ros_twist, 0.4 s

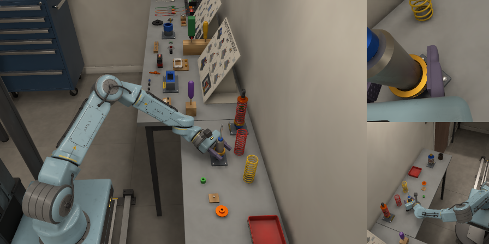R 610 247 49, 72 -61 -34, -64 -76 0, 55. Camera 461 -516 918, 1 74 -67, 100 -2 -1

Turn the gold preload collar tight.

twist: {linear: {x: -0.054, y: -0.009, z: -0.001}, angular: {x: 0.00, y: 0.00, z: 0.00}}
gripper: {position: 0.055}
